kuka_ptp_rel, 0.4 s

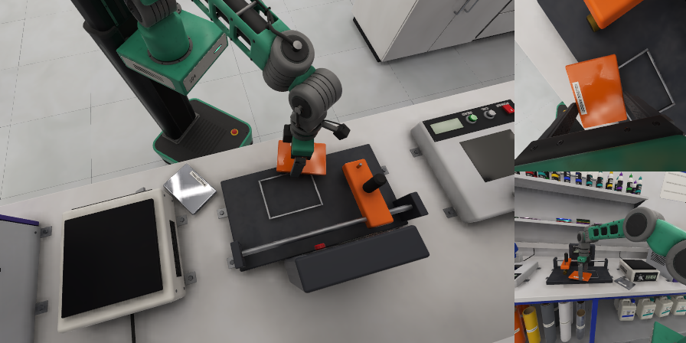R joints 16 39 13 57 0 71 -41, 643 -163 79, -1 0 -100, 43 -90 -1, 100. Torso joints 532. Camera 703 -459 696, -20 30 -93, 86 50 -2

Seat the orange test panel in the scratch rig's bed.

PTP_REL {A1 5.92, A2 12.15, A3 -5.14, A4 -12.68, A5 -1.11, A6 5.36, A7 -21.15}
GRIP(86.0)
